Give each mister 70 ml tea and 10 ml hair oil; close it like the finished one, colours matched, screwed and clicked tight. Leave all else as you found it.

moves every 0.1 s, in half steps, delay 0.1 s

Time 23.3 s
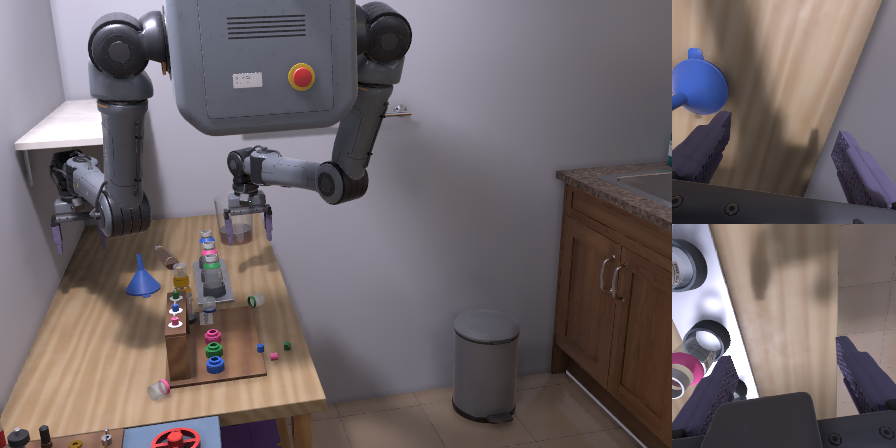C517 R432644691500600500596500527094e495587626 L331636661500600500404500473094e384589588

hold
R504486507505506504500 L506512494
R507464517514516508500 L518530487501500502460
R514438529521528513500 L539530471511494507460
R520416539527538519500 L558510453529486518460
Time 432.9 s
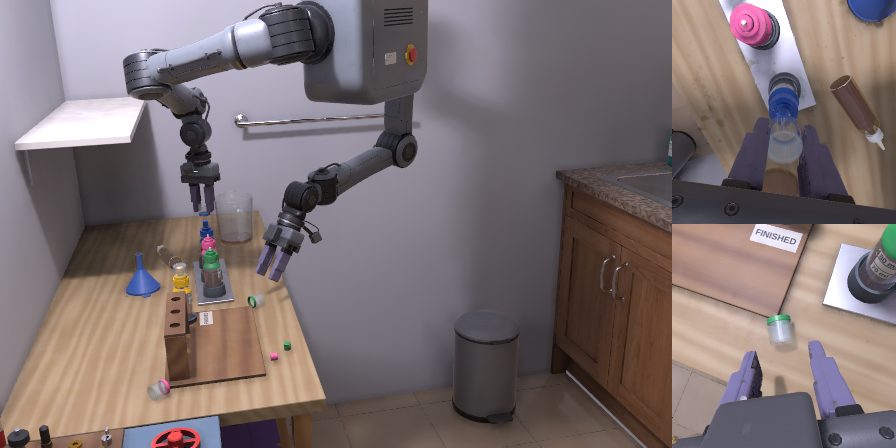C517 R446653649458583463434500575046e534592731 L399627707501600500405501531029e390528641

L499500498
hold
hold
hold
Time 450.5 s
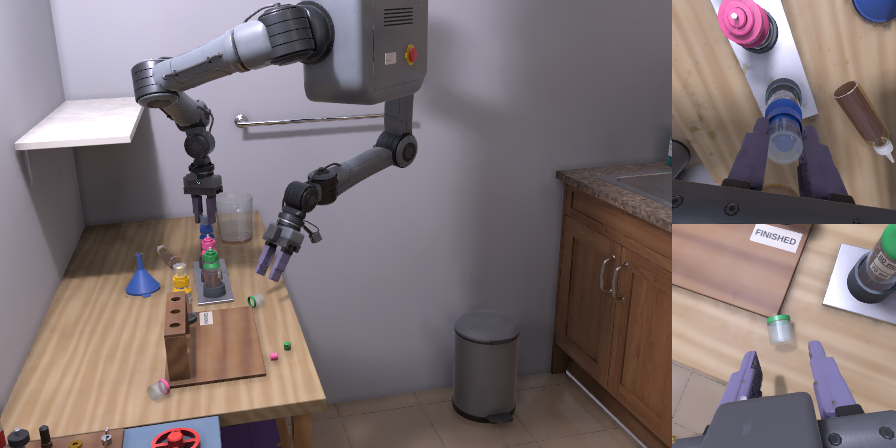C517 R446653649458583463434500575046e534592731 L400635707498600496405500531029e392532645

hold
hold
hold
hold
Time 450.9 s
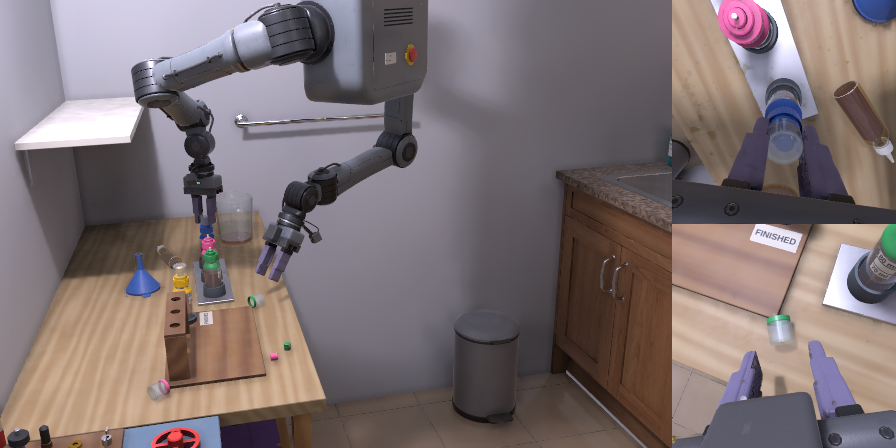C517 R446653649458583463434500575046e534592731 L400635707498600496405500531029e392532645

hold
L501508497
L501516497497500499515
L501512497
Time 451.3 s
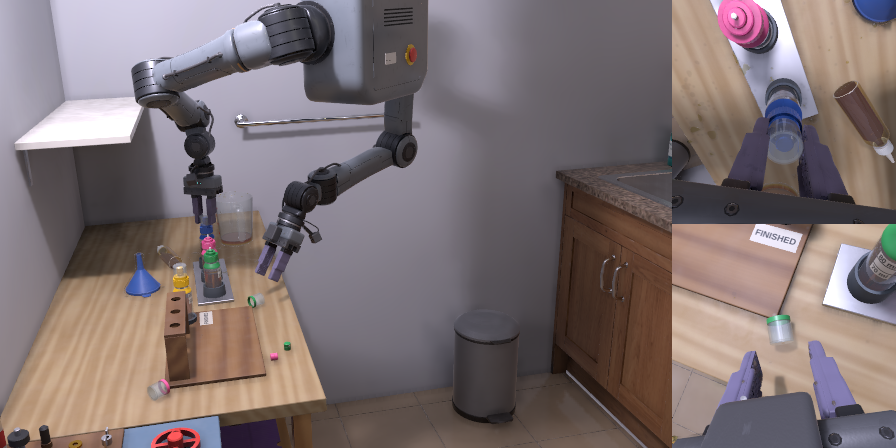C517 R446653649458583463434500575046e534592731 L400636707499600496405500531029e393533646

hold
hold
hold
L499500503500500500500
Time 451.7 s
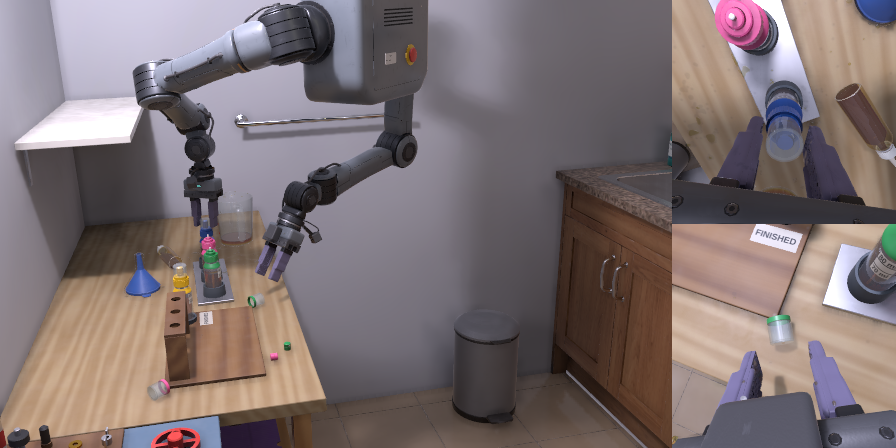C517 R446653649458583463434500575046e534592731 L400637707499600496405500531044e393534646

hold
hold
hold
hold
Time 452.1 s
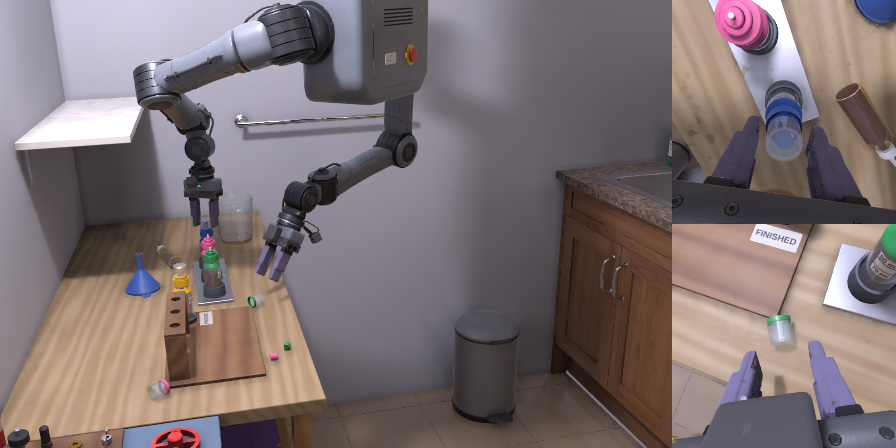C517 R446653649458583463434500575046e534592731 L400637707499600496405500531044e393534646

hold
hold
hold
hold
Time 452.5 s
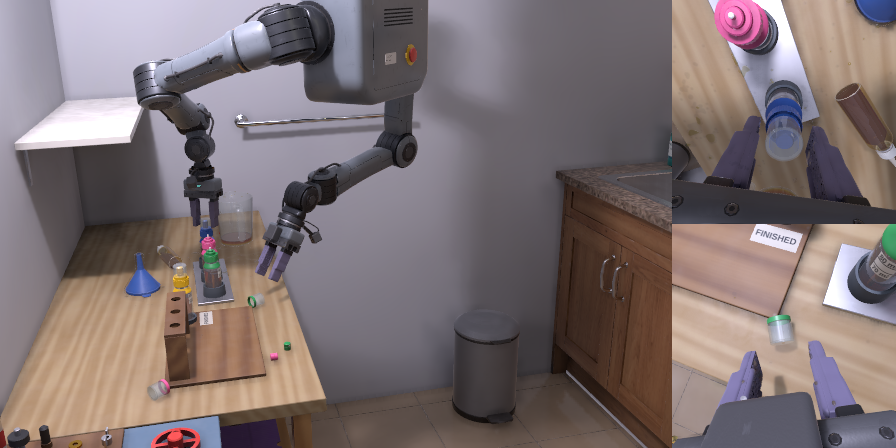C517 R446653649458583463434500575046e534592731 L400637707499600496405500531044e393534646

hold
hold
hold
hold
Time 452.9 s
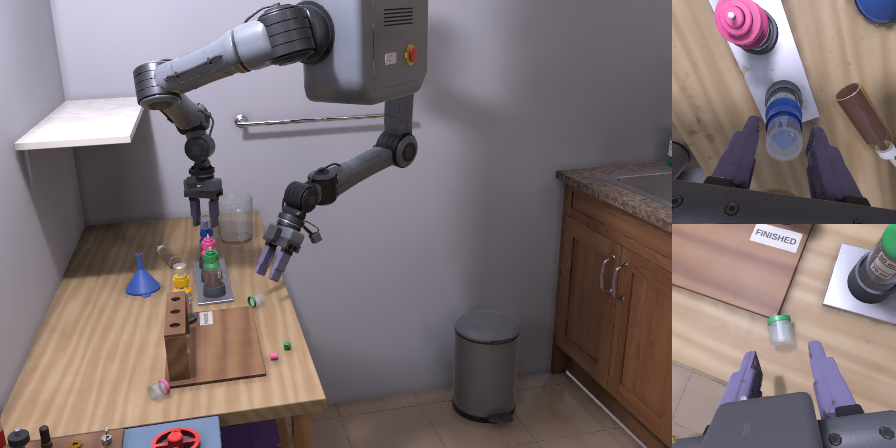C517 R446653649458583463434500575046e534592731 L400637707499600496405500531044e393534646

hold
hold
hold
hold
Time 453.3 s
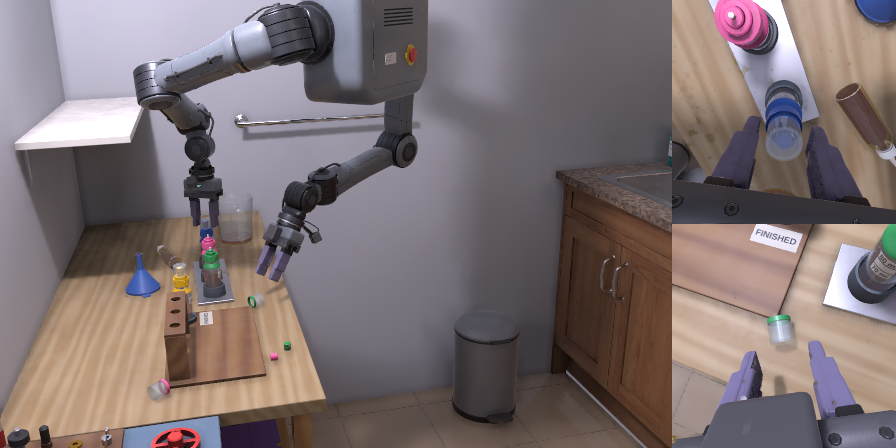C517 R446653649458583463434500575046e534592731 L400637707499600496405500531044e393534646

hold
hold
hold
hold
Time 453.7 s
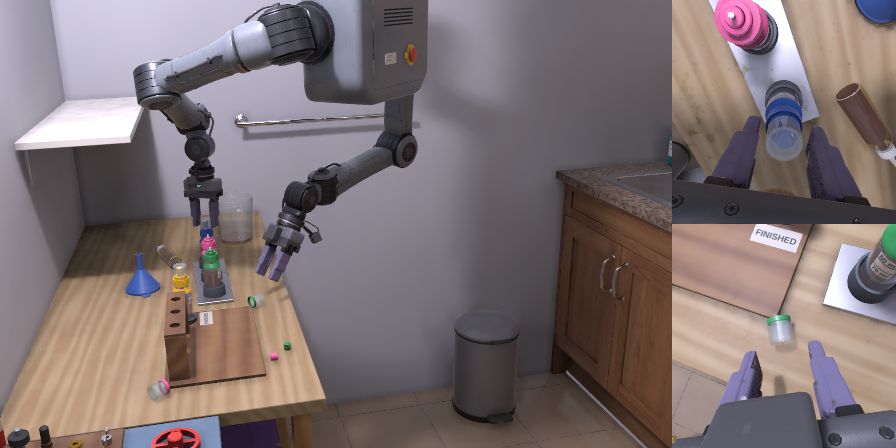C517 R446653649458583463434500575046e534592731 L400637707499600496405500531044e393534646

hold
hold
hold
hold
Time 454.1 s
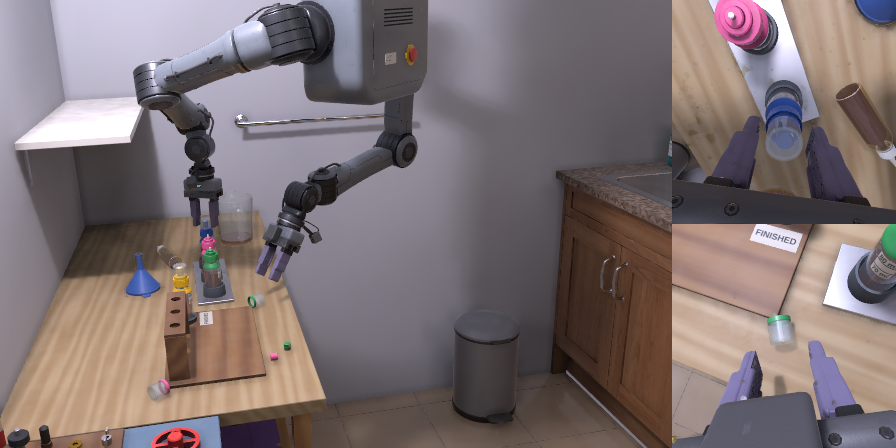C517 R446653649458583463434500575046e534592731 L400637707499600496405500531044e393534646

hold
hold
hold
hold
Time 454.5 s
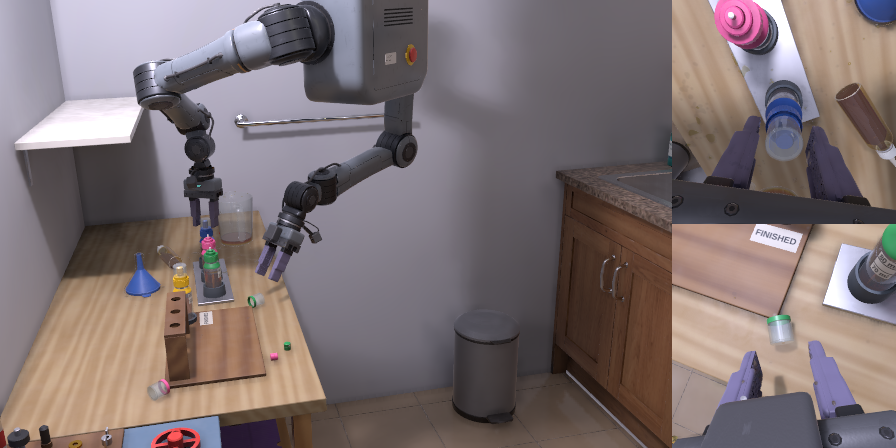C517 R446653649458583463434500575046e534592731 L400637707499600496405500531044e393534646

hold
hold
hold
hold
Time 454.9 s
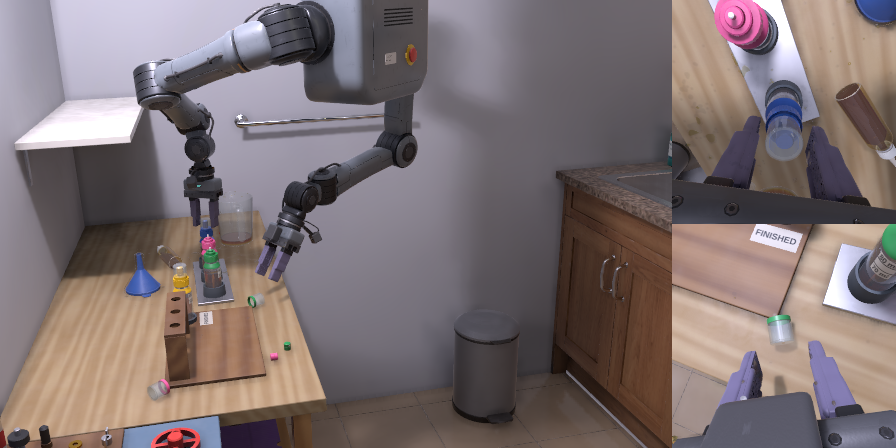C517 R446653649458583463434500575046e534592731 L400637707499600496405500531044e393534646

hold
hold
hold
hold
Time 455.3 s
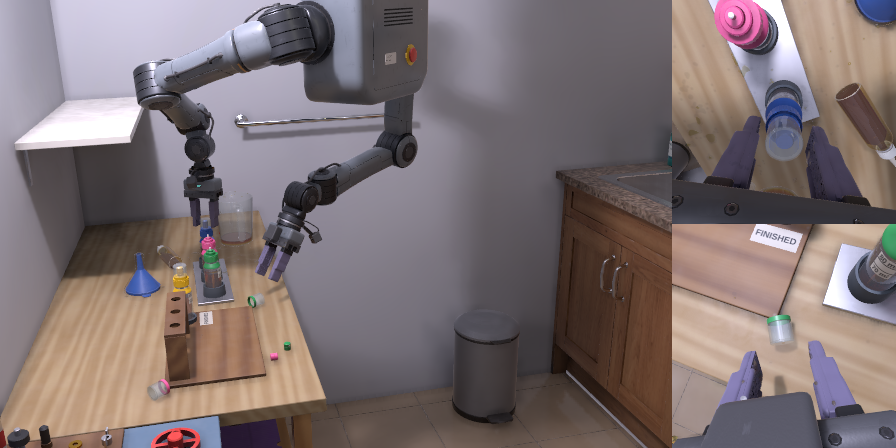C517 R446653649458583463434500575046e534592731 L400637707499600496405500531044e393534646

hold
hold
hold
hold
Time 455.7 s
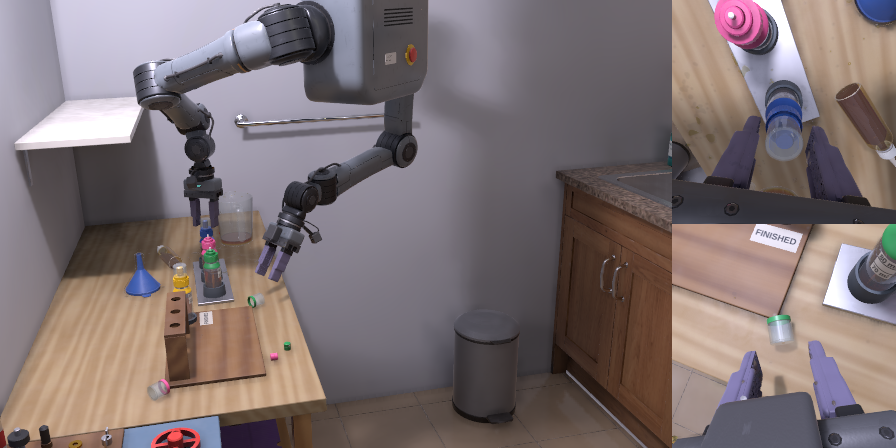C517 R446653649458583463434500575046e534592731 L400637707499600496405500531044e393534646

hold
hold
hold
hold
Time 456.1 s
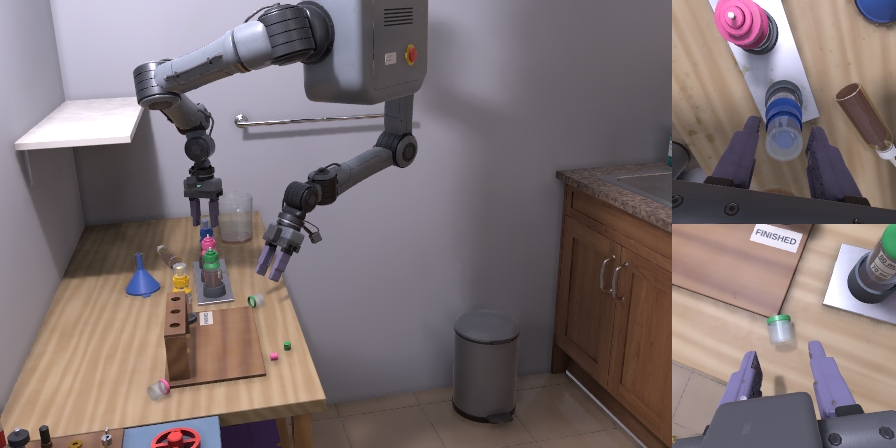C517 R446653649458583463434500575046e534592731 L400637707499600496405500531044e393534646

L500478500
L501454497500500500497e487470489
L501442481e480462472
L507444459500498500500e476464454
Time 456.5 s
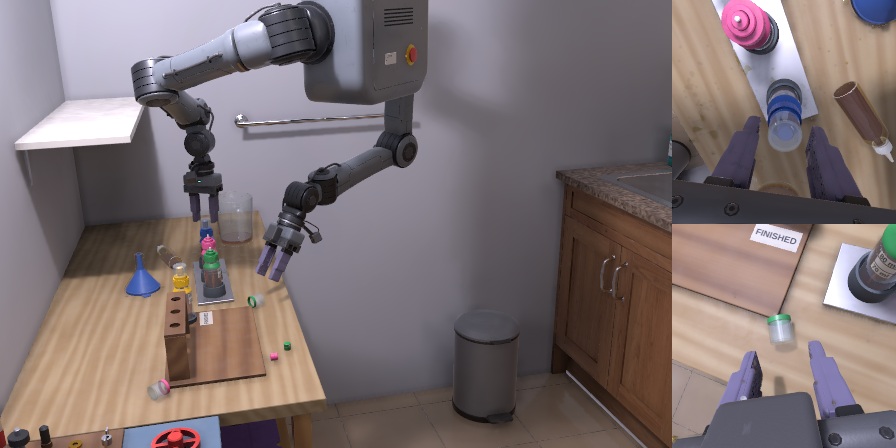C517 R446653649458583463434500575046e534592731 L400632707499600496405500531044e392531645

L513462430500494500500e474462439
L518482410500492500491e477472423
L521496399499492498500e483486413
L525502398501494497500e490496409
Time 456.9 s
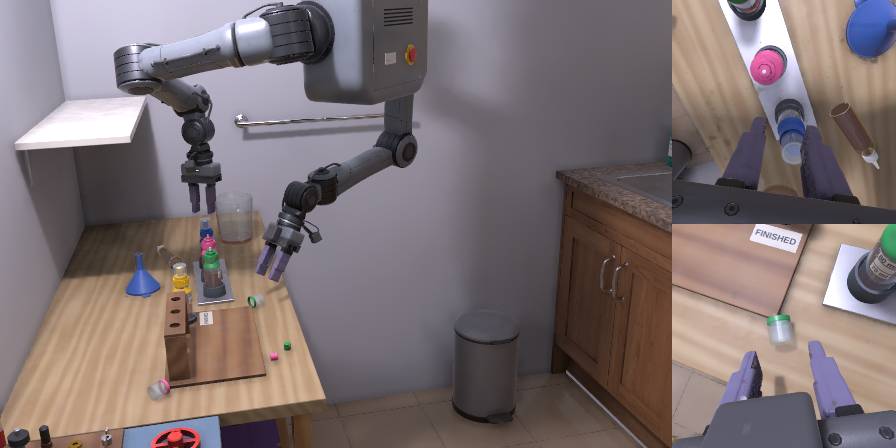C517 R446653649458583463434500575046e534592731 L403624690498600496404499526032e385523627

L529508401502494499500e497502410
L534512402500492500500
L538518405500492500500
L539522407500492500500
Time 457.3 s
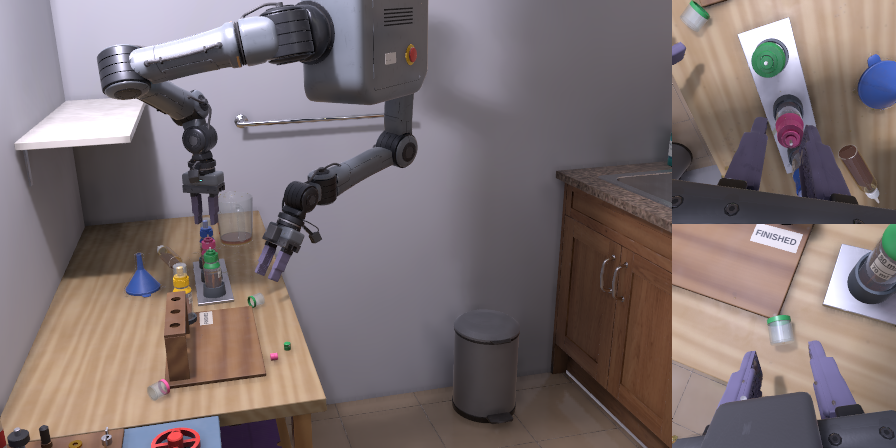C517 R446653649458583463434500575046e534592731 L409626668499600497402499521032e386524607

L542522407502492499500
L542522407502494499500
L544524408500494500500e526504421
L546524412500492500500e530502423
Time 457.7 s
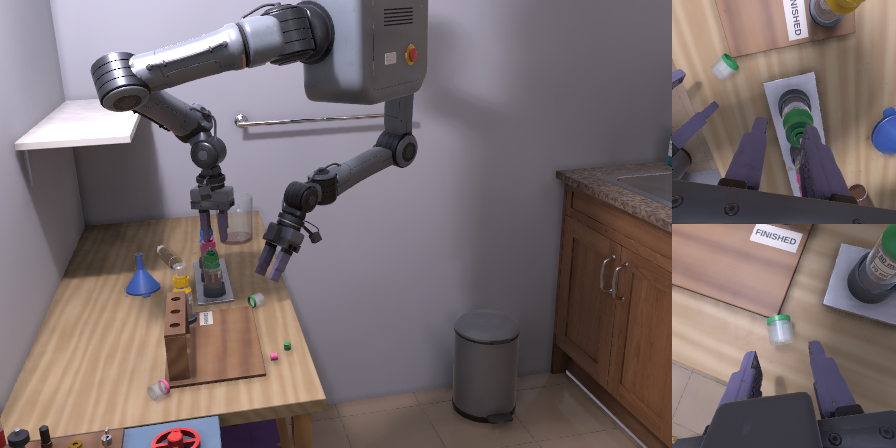C517 R446653649458583463434500575046e534592731 L419631647499600498401499516032e391526588

L547522413502492499500e540500416
L548522411502492499500e547496413
L549524412502492499500e554492412
L551524416502494499500e564492411
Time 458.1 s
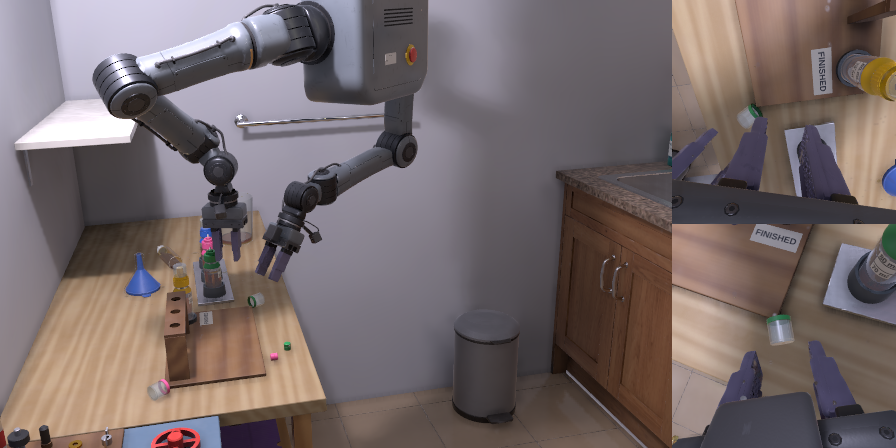C517 R446653649458583463434500575046e534592731 L428635630499600498401499510032e398526574

L554522417500494500500e567488416
L556522416500492500500e568480425
L559522418502492499500
L561520422502492499500
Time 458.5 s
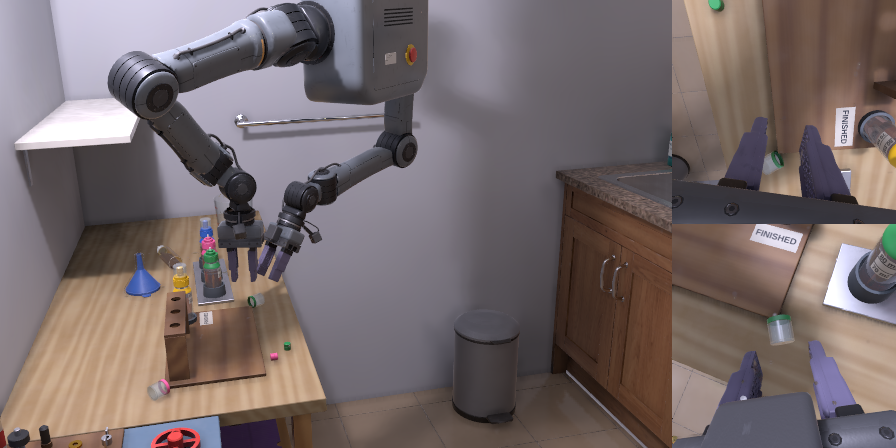C517 R446653649458583463434500575046e534592731 L442641609500600499400500504032e415521553

L565518424503492501500
L567516428503494501500
L563518432501494502500e523506487
L554524442501494502500
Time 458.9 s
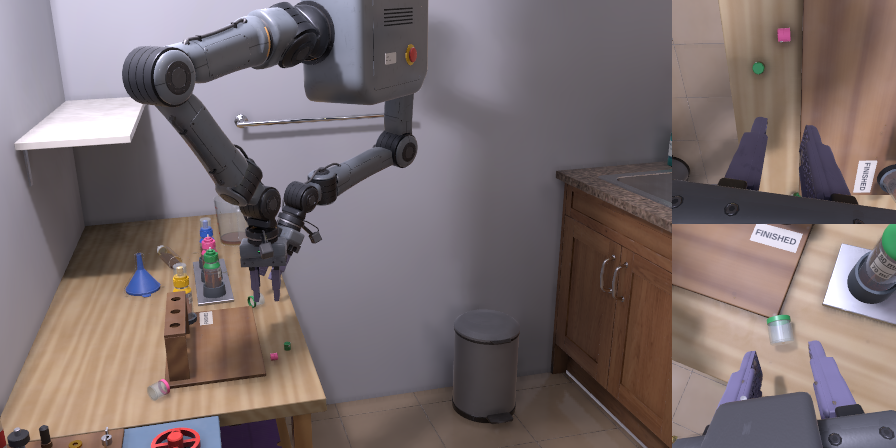C517 R446653649458583463434500575046e534592731 L455644594501600500400501499032e420519549

L540534461
L517538486
L499526503
hold
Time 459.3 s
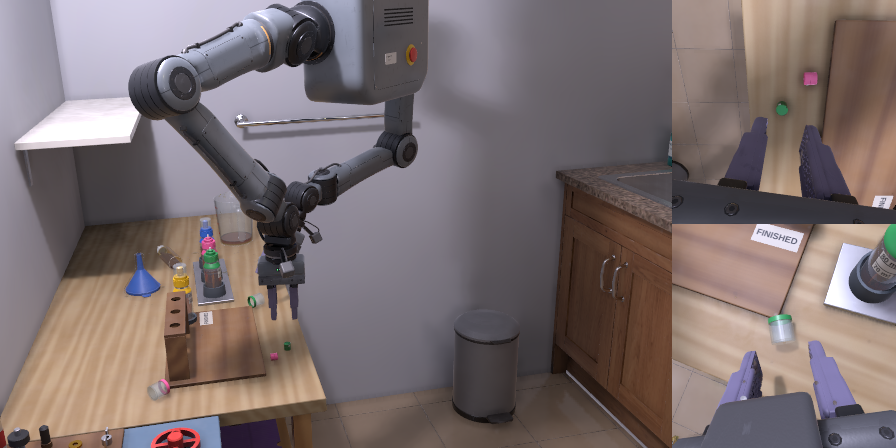C517 R446653649458583463434500575046e534592731 L462652586500600500400500497032e421526549

hold
hold
L500500500
hold
